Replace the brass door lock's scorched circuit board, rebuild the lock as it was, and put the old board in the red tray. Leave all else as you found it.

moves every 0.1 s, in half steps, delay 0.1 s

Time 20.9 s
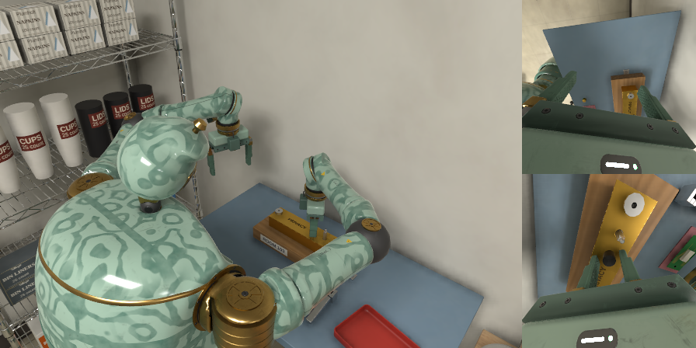C534 R538694467500600500487500401036e554640397 L476660499500600500588500547110e407628506

R500498500500500500464
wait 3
R500496500
R500490500
R500484500
R500480500
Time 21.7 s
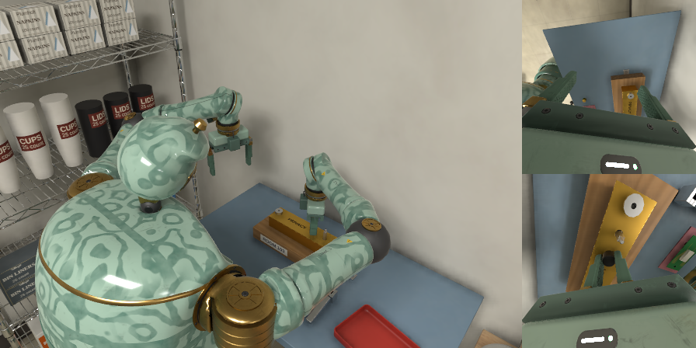C534 R538694467500600500487500401021e554639396 L476661499500600500588500547110e407628506

R499486498
hold
R500496500 L510506497500518500487e507500499
R500492500 L527518492500548500500e527514499
R494488492 L541526488500574500482e546526497
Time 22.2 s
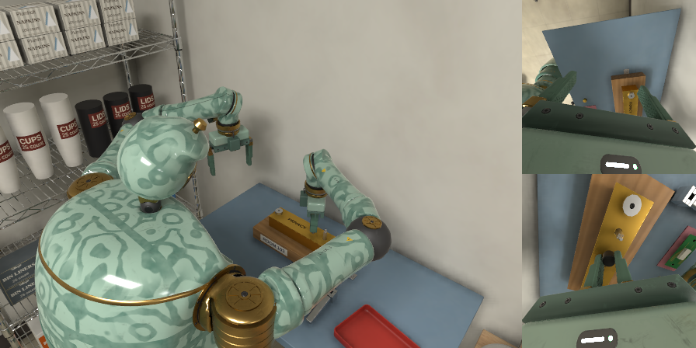C534 R538691467500600500487500401021e554638397 L477662498500600500593500538097e410629506

R485486481 L550532486500588500500e549532495
R467490464 L553534487500592500484e554536491
R447502445 L552536485500594500500e554540488
R439522434 L552536485500594500484e553536487
R437542432 L553536487502594499500e552538482
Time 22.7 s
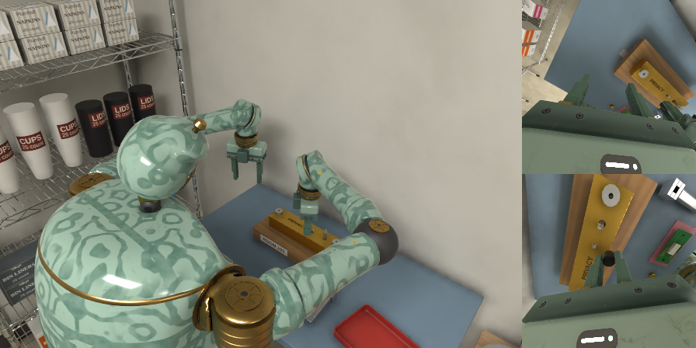C534 R530690458500600501487501401021e559639390 L491671495500600499589500455051e424639503

R444562440 L553536487502596499486e548538481
R456578453 L551536488502596499500e548536478
R470582468 L551536488500594500500e550538474
R483568485 L551536488500594500500e550540469
R494552495 L546538487502590499500e542536470
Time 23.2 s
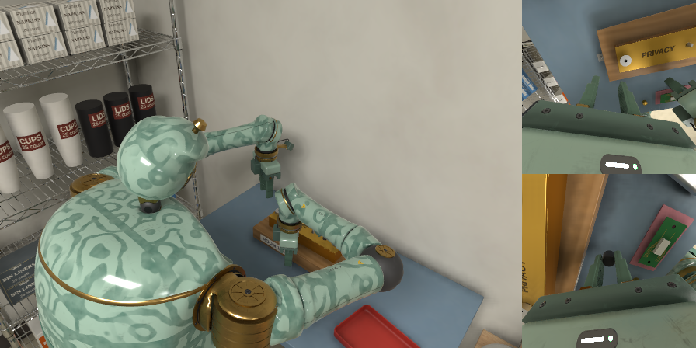C534 R518707446500600500487500401021e560651386 L505680492499600500529500404035e436647498

R498536497 L540538489502584499500e536534472
R499520498 L528528494502562499500
R499508498 L513512497502528499500
hold
L500500500500500500500
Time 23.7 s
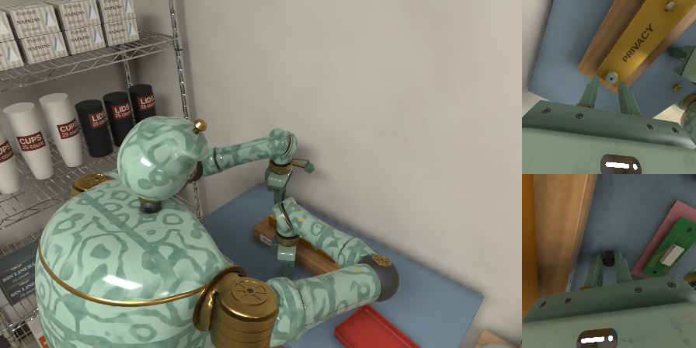C534 R518716445500600500487500401021e559656386 L514688490500600500466500406035e444654492

hold
hold
R500504500500500500515
hold
hold
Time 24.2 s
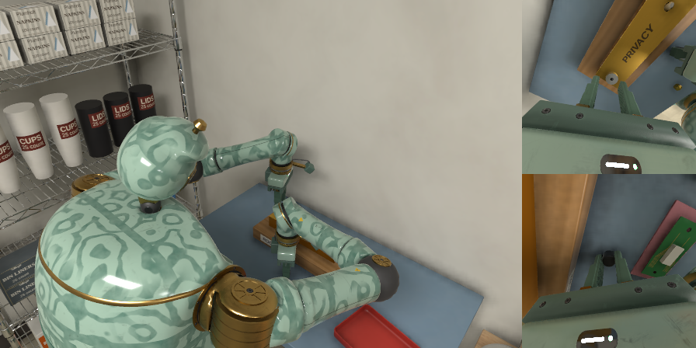C534 R518716445500600500487500401036e559656386 L514688490500600500466500406035e444655492

hold
R499486498
R499466498500502500500
R503444500500512500500
R510424503500530500500
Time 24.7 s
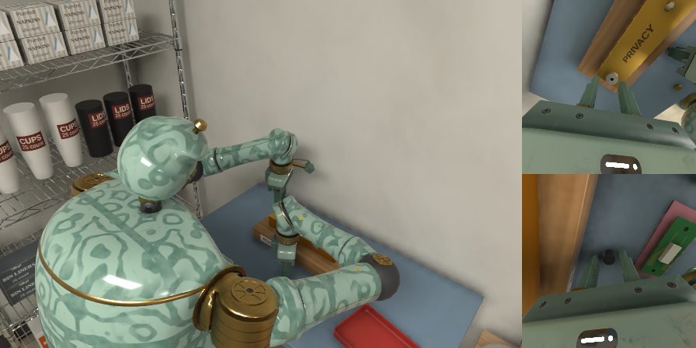C534 R518713445500600500487500401036e559654386 L514688490500600500466500406035e444654492

R518414504500542500500
R532412506499546498500 L499498498
R549418511499548498500
R562430515500548500500
R576448517500546500500
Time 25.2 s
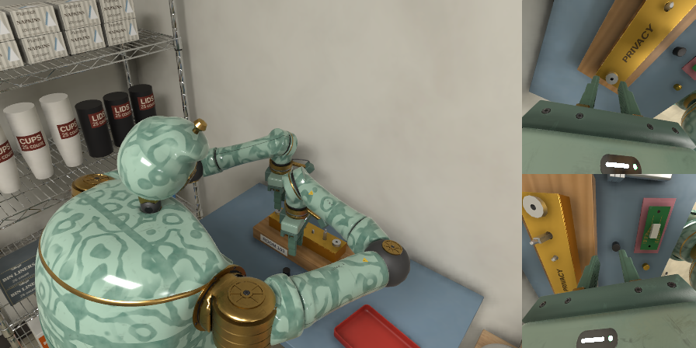C534 R525691447500600500451500413036e562643385 L514688490500600500466500406035e444654492

R587466518500546500500
R589490520499546498500 L498508497
R583512519499544498500 L495520491
R565532515500540500500 L495528491
R540546509502534499500 L498530494
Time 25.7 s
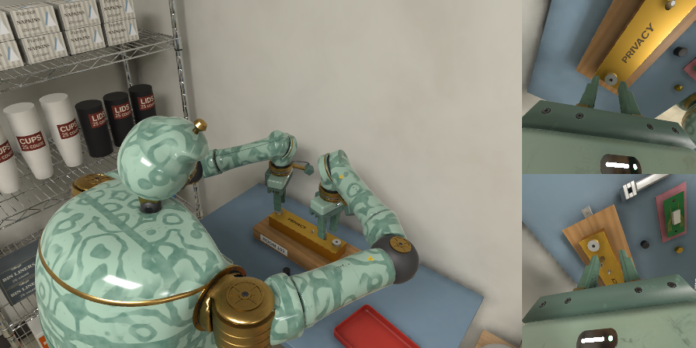C534 R550685452499600500416499445036e563640382 L513691489500600500466500406035e444657491

R518546504500522497500 L499524498
R506538501 L499514498
R500524500 L499506498
R499510498 L499502498
hold
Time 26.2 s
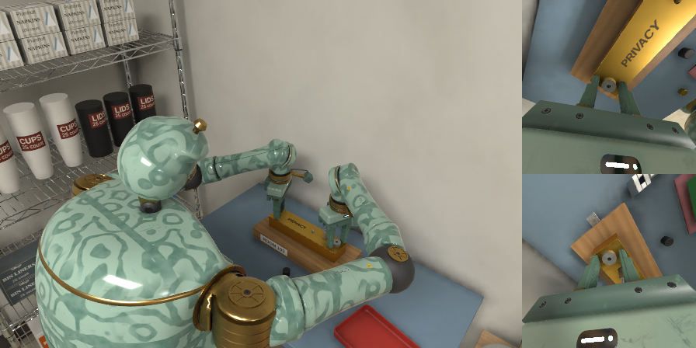C534 R554695453500600500410500457036e563645382 L513696488500600500466500406035e443660491

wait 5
L499498498
hold
hold
R499498498500502500464 L497498500500500500465
hold
hold
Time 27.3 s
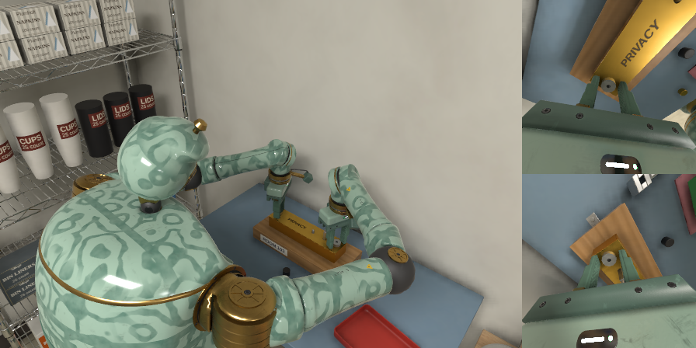C534 R554695453500600500409500458022e563645382 L513696488500600500466500406022e443660491

hold
R498500501500492500500 L499498498500492500500
R498500501500450500500 L499498498500452500500
R500500500501406502500 L500498497499408498500
R500500500501386502500 L500498497500386497500
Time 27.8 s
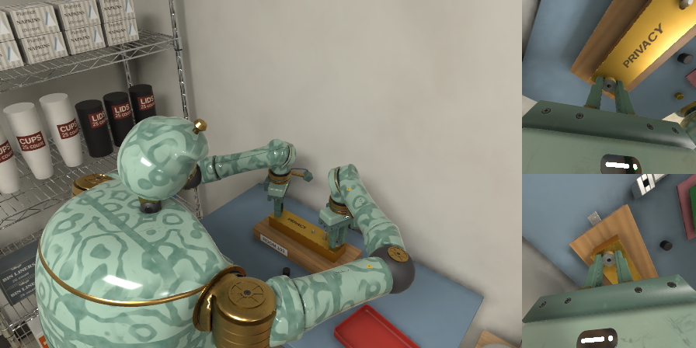C534 R554695453500600500423500436022e563643382 L513696488500600500491500400022e442658492

R500500500501382502500 L499498498502382499500
R499500498501384502500 L499498498500384500500
R499500498500384500500 L499498498500384500500e495480506
R499500498500384500500 L499498498502384499500
R499500498501384502500 L499498498502384499500
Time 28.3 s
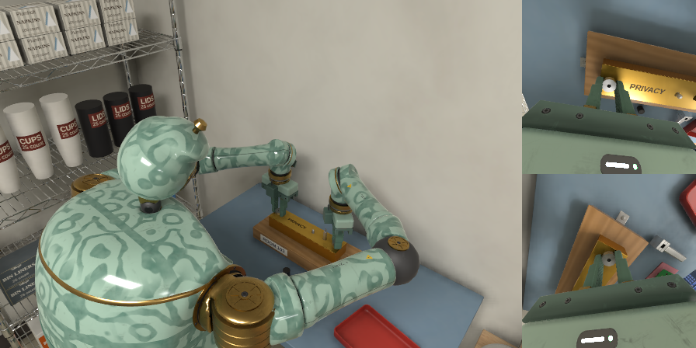C534 R554695453500600500513500401022e564638382 L513696488500600500579500439022e441652494

R499500498501384502500 L499498498502384499500
R499500498500384500500 L499498498499384498500
R499500498500384500500 L499498498499384498500
R499500498500384503500 L497498500500384500500
R499500498500382503500 L497498500502384499500
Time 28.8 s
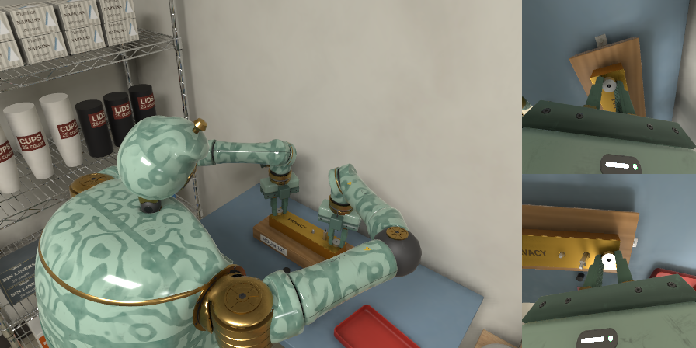C534 R554695453500600500594500467022e563632382 L513696488500600500590500543022e441644496

R499500498501382502500 L497498500502382499500
R499500498500384500500 L497498500500382500500
R499500498500384500500 L498498497500384500500
R500500497498384501500 L498498497502384499500
R500500497498384501500 L498498497502384499500
